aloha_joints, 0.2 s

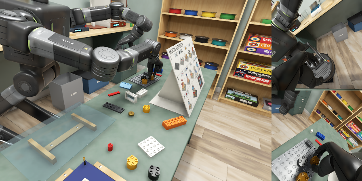R joints 83 6 -75 66 76 -58 -11, 589 116 796, 0 0 -100, 40 92 0, 24, tips 15 27 124, 24 65 125, 6 67 125, -10 43 56, -22 42 51. L joints 112 35 -105 94 127 -107 -130, 417 199 882, 0 0 -100, 99 -16 0, 46, tips 15 -16 124, 24 -77 125, 6 -77 125, -10 -40 66, -22 -40 59. Torso joints 188. Base. Camera 492 -760 1173, 1 87 -49, 100 3 8
[1.960, 0.619, -1.838, 1.645, 2.224, -1.868, -2.274, 0.48, 0.015, -0.016, 0.124, 0.024, -0.077, 0.125, 0.006, -0.077, 0.125, -0.010, -0.040, 0.066, -0.022, -0.040, 0.059, 1.441, 0.100, -1.304, 1.149, 1.327, -1.013, -0.192, 0.25, 0.015, 0.027, 0.124, 0.024, 0.065, 0.125, 0.006, 0.067, 0.125, -0.010, 0.043, 0.056, -0.022, 0.042, 0.051, 0.188, 0.000, 0.000, 0.000]

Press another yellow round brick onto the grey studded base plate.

[1.958, 0.619, -1.839, 1.644, 2.223, -1.867, -2.276, 0.48, 0.015, -0.016, 0.124, 0.024, -0.077, 0.125, 0.006, -0.078, 0.125, -0.010, -0.040, 0.066, -0.021, -0.040, 0.059, 1.443, 0.108, -1.324, 1.158, 1.336, -0.985, -0.164, 0.09, 0.018, 0.050, 0.116, 0.022, 0.053, 0.121, 0.005, 0.057, 0.121, -0.010, 0.043, 0.055, -0.021, 0.041, 0.052, 0.189, 0.000, 0.000, 0.000]
